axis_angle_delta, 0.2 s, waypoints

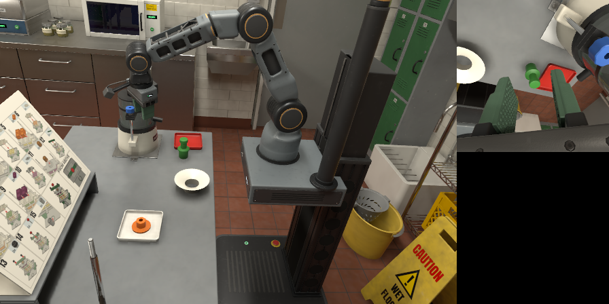R 527 9 1063, -1 -19 -98, 62 -78 14, 39. Base. Camera 356 991 1555, -10 -84 -54, -99 6 9

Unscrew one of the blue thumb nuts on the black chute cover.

position: 2.9 -3.4 1.1; rotation: 0.32 -0.13 -0.94 22.0
base: 0.0 0.0 0.0
